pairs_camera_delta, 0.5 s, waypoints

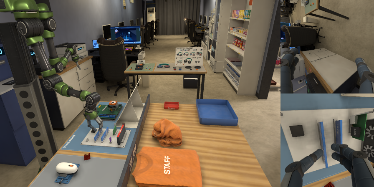R -301 248 1322, 33 89 33, 93 -24 -28, 18, tips 0 -18 146, 12 17 146, -12 17 147. L -695 -361 2199, 19 26 95, -9 97 -25, 126, tips 0 75 145, 12 -74 147, -12 -74 147. Base. Camera 1624, -5 -92 -39

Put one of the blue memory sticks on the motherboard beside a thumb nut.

R: position x=+1 y=+23 z=+12 rotation rx=-0.2 ry=-0.3 rz=-0.1 grip=-1 thumb thumb_x=+0 thumb_y=+0 thumb_z=+0 index index_x=+0 index_y=+0 index_z=+0 middle middle_x=+0 middle_y=+0 middle_z=+0 | L: position x=+0 y=+0 z=+0 rotation rx=-0.5 ry=+0.2 rz=+0.1 | base forward=+0 left=+1 turn_left=+0.0
